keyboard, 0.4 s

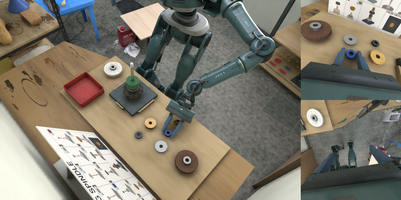R -197 596 977, 0 100 0, -75 0 66, 110. L 98 828 405, -49 50 -71, -82 1 57, 35. Base. Camera 857, 2 83 56, 100 -3 0

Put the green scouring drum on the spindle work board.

L> a8 r44 w38 e2 z43
